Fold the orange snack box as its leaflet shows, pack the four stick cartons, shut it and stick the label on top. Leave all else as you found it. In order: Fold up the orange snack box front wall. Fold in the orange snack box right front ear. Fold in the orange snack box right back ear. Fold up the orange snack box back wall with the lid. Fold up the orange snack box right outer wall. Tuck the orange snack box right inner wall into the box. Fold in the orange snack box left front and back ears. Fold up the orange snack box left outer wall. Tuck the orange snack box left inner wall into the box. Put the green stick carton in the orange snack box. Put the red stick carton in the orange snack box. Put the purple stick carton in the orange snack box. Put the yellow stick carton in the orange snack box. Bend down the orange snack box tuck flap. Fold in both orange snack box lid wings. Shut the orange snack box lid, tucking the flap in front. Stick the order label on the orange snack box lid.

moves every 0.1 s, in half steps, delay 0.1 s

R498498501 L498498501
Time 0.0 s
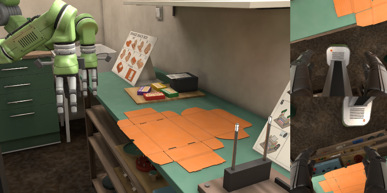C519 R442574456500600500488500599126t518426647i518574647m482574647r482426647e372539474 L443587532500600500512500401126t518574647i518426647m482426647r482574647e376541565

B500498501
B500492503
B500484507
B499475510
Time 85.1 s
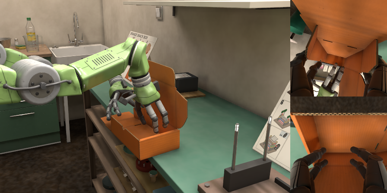C519 R507603471521597511452500588061t518461647i518538647m482539647r482462646e436545414 L484605502534557425583519552126t519582642i518419643m482442649r482570647e401560503

R503558503 Lt500501499i500505502m500495499r500499500
R500548500 Li500503501m500496499
R499532498
R498524496t500501500 Lt500501500m500498499r500498501
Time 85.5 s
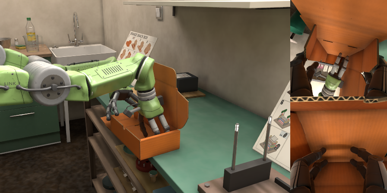C519 R508612473518598510453500588061t518460647i518538646m482539647r482462646e439547415 L484605502534557425583519552126t519583640i518420643m482436648r482573646e401560503

Ri500501501 Li500501501
Ri500502501 Lm500499500
hold
Li500501500r500499500
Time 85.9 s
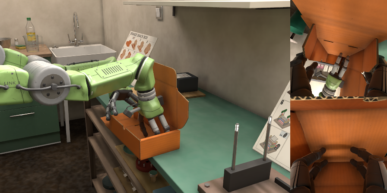C519 R508612473518598510453500588062t518460646i518538646m482539647r482462646e439547416 L484605502534557425583519552126t519585640i518419643m482434647r482574646e402560503

Ri500502502 Lm500501500r500501500
Lt500501500i500500499m500499500r500502500
Rt501502500i500503502 Lt500502499i500499499m500498500r500502499
Rt501502501 Lt500503499i500498499m500497500r500502499
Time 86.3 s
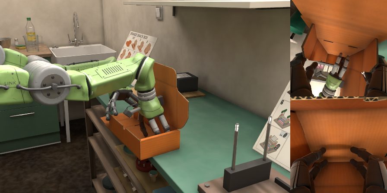C519 R508612473518598510452500588062t518460646i518538646m482539647r482462646e439547416 L484605502534557425583519552126t519586640i518419642m482433647r482576646e402560503

Ri500503502 Lt500503498i500497498m500497500r500503498
Rt500502501 Lt500504497i500490493m500486495r500508495
Ri500503502 Lt500506494i500482488m500481490r500513492
Lt500510490i500482488m500477487r500517489
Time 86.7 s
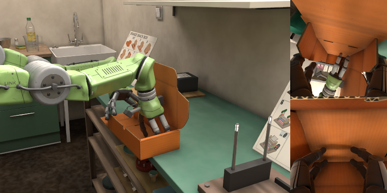C519 R508612473518598510452500588061t519461647i518538646m482539647r482462646e439547416 L484605502534557425583519552126t519590637i518412638m482424645r482581643e402560503

Lt500513487i500489493m500479487r500517489
Rt500502500i500504502 Lt500507494
Lt500501499
L499500503505502502500t500500501
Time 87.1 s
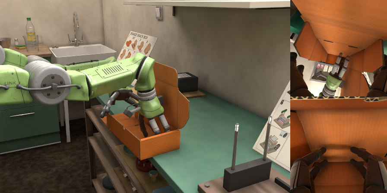C519 R508612473518598510452500588061t519461647i518538646m482539647r482462646e439547416 L484605502534557425583519552126t519600628i518398628m482401631r482599631e402560503

L495502509514502502500t500499501
L490504516523504503500i500501501
L483506521533508505500i500503501
Ri500504502 L480506524542510505500i500502501
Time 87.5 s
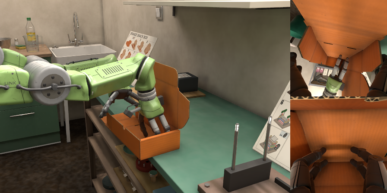C519 R508612473518598510452499588061t519461647i518539646m482539647r482462646e439547416 L482606505531566432584514552126t519599628i518398629m482400631r482599631e400560502

L481506526545510506500i500501501
L481506526542510505500
L484506523537508505500
Ri500505502 L489506514526506504500
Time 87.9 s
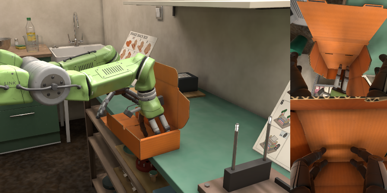C519 R508612473518598510452499588061t519461647i518539646m482539647r482462646e439547416 L478607511525584452587502549126t519599628i518400630m482400631r482599631e398561498

L496502506
hold
hold
Ri500505503
hold
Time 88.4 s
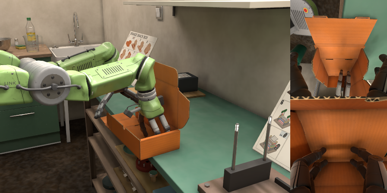C519 R508612473518598511452499588061t519461647i518539646m482539647r482462646e439547416 L476608512523588459588499547126t519599628i518400630m482400631r482600631e398561497

L503502501
L505506502
Ri500506502
hold
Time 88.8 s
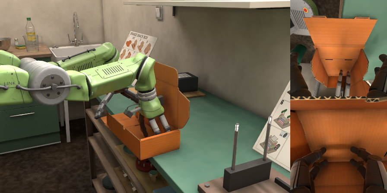C519 R508612473517598511452498588061t519461647i518538647m482539647r482462646e439547415 L477608512523588459588499547126t519599628i518400630m482400631r482599631e398561497

hold
R497526497i500506501 L502500499t500496503i500503501m500503501r500496502
L504500498t500491508i500509505m500509505r500490506
L505500496t500488510i500512507m500512507r500488508
Ri500506501 L505500496t500488509i500512508m500512508r500488508
L503500497t500488509i500511508m500511508r500490507
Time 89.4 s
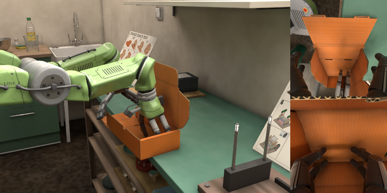C519 R508612473517598511452499588061t519461647i518539647m482539647r482462646e439547415 L477608512523588459588499547126t519589637i518409636m482410636r482590637e398561497

L503498497t500489507i500512508m500512508r500488508
Rt499502501 L503498497t500490506i500512507m500513507r500487506
L504498494t500490503i500513505m500514505r500486505
Rt499501501 L505500491t500492501i500512502m500509502r500501499
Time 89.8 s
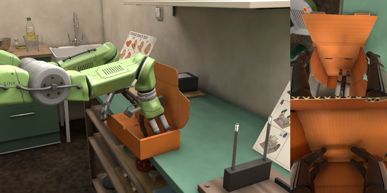C519 R508612472518598510452499588061t518462647i518539646m482539647r482462646e439547416 L478608511523588459588499547126t519576646i518423645m482423645r482576645e398561497

L507500490t500494500i500510501m500497499
Rt500501500 L509498487i500511500
L511498482t500497500i500512500r500502499
L515498475t500499502i500510502m500517504r500490504
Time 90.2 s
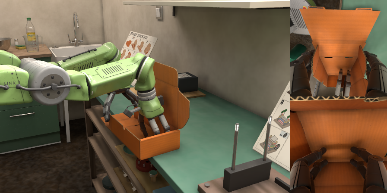C519 R508612473518598510453500588061t518461647i518539646m482539647r482462646e439547416 L479608509523588459588499547116t519569646i518437646m482423645r482579643e399561496

Ri500507502 L516500473t500486505i500525502m500537506r500471508
L519500469t500472506i500539499m500552503r500453508
L521500464500500500500t500471504i500544495m500557501r500447507
Ri500511502 L517500470t500481501i500530495m500554500
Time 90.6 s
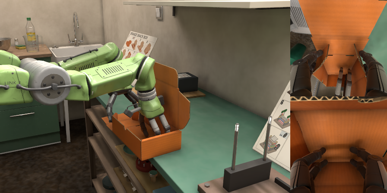C519 R508612473518598510452500588059t518460647i518535646m482539647r482462646e439547416 L481607505523588459588499547080t519555651i518459648m482431646r482575645e399561495

Rt500504500i500514502 Lt500486497i500521492m500556491r500447497
Ri500515502 Lt500487494i500510495m500544489r500473493
Rt501504500i500516502 Li500504497r500486495
Lt500503499i500484507m500505500r500511501
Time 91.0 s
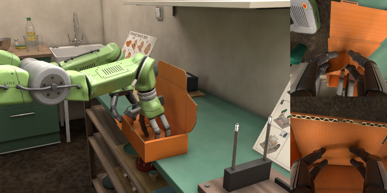C519 R508612473519598511453499588060t518460647i518537646m482539647r482462646e439547416 L482608502522588458589500546021t519530649i518493640m482472647r482515646e400561494

Rt501503500i500514501 Lt499495498i500479507m500502501r500514501
Lt499497498i500480505m500498501r500515500
Lm500498500
R499500498500500500500 L499500498500500500500m500499499
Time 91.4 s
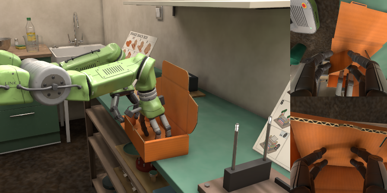C519 R509612473518598511453499588061t518462647i518539646m482539647r482462646e439547415 L483608502522588459589499547040t518530647i518474647m482471647r482527647e400561494

Rt501502500 L499500498t500499499m500499499
Li500499500
Rt500498500i500495500 Lt500501500
Ri500493500
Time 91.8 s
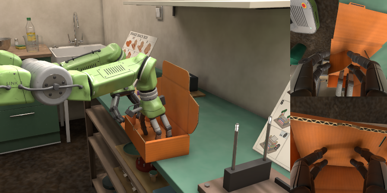C519 R509612473518598511452499588069t519464647i518549647m482539647r482462646e439547415 L483608502522588459589499546042t518529646i518470647m482470646r482530647e400561494

Ri500491499 Lt500501501
Ri500501499 Lt500501501
Rt500504500i500497500m500494500r500506500
R498510496i500497500m500493499r500507499 L499498498500498500500
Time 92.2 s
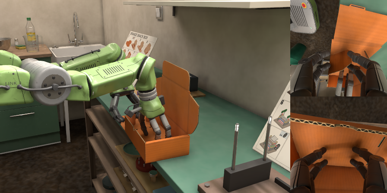C519 R509612473518598511453499588066t519462647i518544647m482539646r482462646e439547415 L483608502522588459589499546044t518530647i518470647m482470646r482530647e400561494

R496524495499500498500i500497500m500495500r500505500 L500496496
R494530496t500501500m500499500r500501500 L500498496500498500500
R494530496498500501500i500498500m500502500r500497500 L501500497
Ri500499501m500503500r500497500
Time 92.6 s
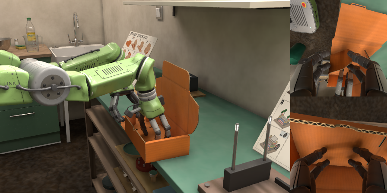C519 R508612473520597511453500588065t519462646i518544646m482533646r482467646e439547416 L483607501523588459588499548044t518530647i518470647m482470646r482530647e400561494

Rt500501500i500500501r500497500
Rm500502500r500498500
hold
Rt500500501i500501501r500498500
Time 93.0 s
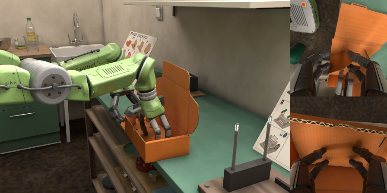C519 R509612473519598510453500588065t519462646i518544645m482536646r482463646e440547416 L483607501523588459588499548044t518530647i518470647m482470646r482530647e400561494

Rm500501500 L499498498
hold
hold
Rm500501500 L507500490t500501500i500499500m500499501r500501500
L511500482t500507499i500493500m500493500r500507500
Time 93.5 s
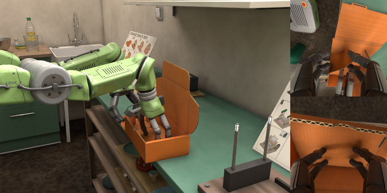C519 R508612473519598510453500588065t519462646i518543645m482537646r482463646e440547416 L483607501523588459588499548045t518531647i518470647m482470646r482530647e400561493

L512500479t500514499i500487500m500487500r500512500
L510500480t500520499i500483500m500481499r500516500
L509500485t500525499i500482500m500481500r500518500
L507500490t500521498i500487500m500487500
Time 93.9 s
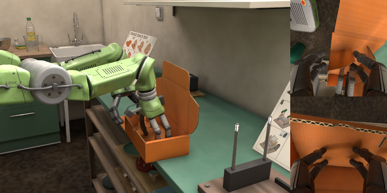C519 R509612473519598510453500588065t519462646i518544645m482537646r482463646e440547416 L485607497523588459588499548083t518552646i518454647m482451646r482546647e401561492

Lt500505500m500495500r500508500
R495528494500500500500 Lt500495501m500499500
hold
Lt500496501
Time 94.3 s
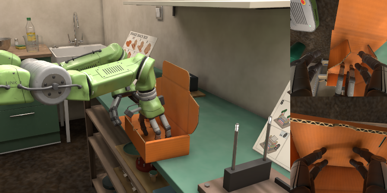C519 R509612473519598510453500588065t518462646i518544645m482537646r482463646e440547416 L485607497523588459588499548094t518557646i518447647m482446647r482554647e401561492

Lt500494500i500502500m500503500r500498500
L498498501t500489500i500508500m500508500r500492500
L498494505t500488500i500511500m500512500r500489500
L493484514i500511500m500512500r500489500
L490472520504498498500t500495500i500511500m500511500r500489500
